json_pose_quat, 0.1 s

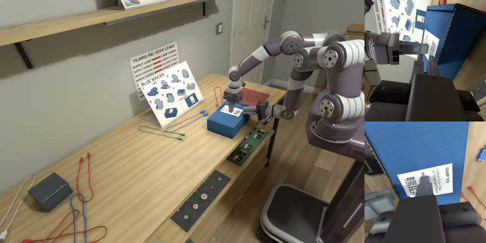R 530 24 91, 3 1 -100, 100 1 3, 0. L 448 17 111, 96 1 -26, -26 0 -96, 12. Base. Camera 104 955 751, 54 -61 -58, -79 -61 -9
{"right": {"position": [0.530, 0.024, 0.091], "rotation": [0.008, 0.704, 0.710, 0.011], "gripper": 0.000}, "left": {"position": [0.448, 0.017, 0.111], "rotation": [0.430, -0.564, 0.560, -0.427], "gripper": 0.012}, "base": [0.000, 0.000, 0.000]}

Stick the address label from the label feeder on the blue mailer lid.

{"right": {"position": [0.530, 0.023, 0.086], "rotation": [0.007, 0.703, 0.711, 0.011]}, "left": {"position": [0.449, 0.016, 0.110], "rotation": [0.430, -0.564, 0.561, -0.427]}}
